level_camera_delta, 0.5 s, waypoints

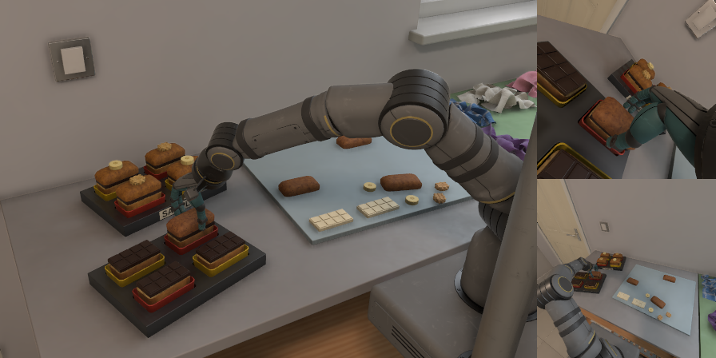R -146 617 899, 0 100 0, -71 0 71, 57, tips 12 5 105, 17 74 106, 4 74 106. Base. Camera 693, 0 51 86, 100 -1 0

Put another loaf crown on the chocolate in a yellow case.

R545461555500503500501t500500500i500501500m500500499 B500500500
